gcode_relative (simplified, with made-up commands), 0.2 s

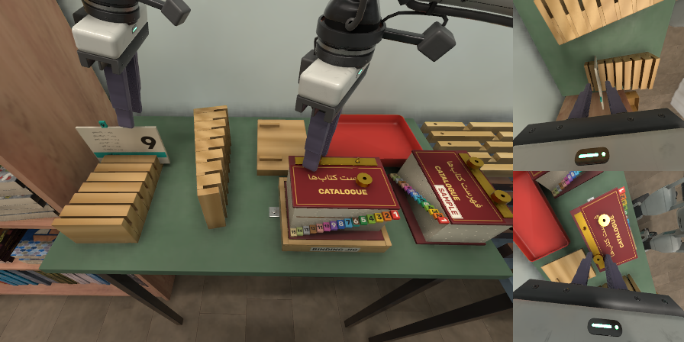R 431 -100 125, -1 0 -100, -84 55 0, 31. L 511 230 151, 1 26 -97, -100 1 -1, 34. Base. Head 0 50. Camera 147 0 420, 64 0 -77, 0 -100 0

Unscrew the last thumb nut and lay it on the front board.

T1 G91 G1 X0.3 Y-0.1 Z-0.5 A0.0 B0.1 C-12.5 S31.6
